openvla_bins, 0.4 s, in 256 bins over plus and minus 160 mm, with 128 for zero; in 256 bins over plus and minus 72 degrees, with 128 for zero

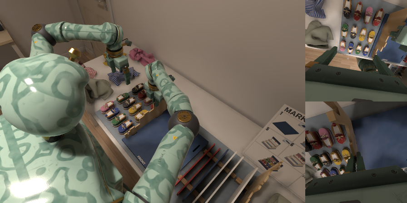R 16 10 845, 2 65 76, 65 57 -50, 6. L -155 -124 797, 2 65 76, 66 56 -50, 110. Base. Camera 799, -2 -65 -76

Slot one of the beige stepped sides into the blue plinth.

130 130 127 128 128 128 0 128 128 128 128 128 128 255 128 128 128
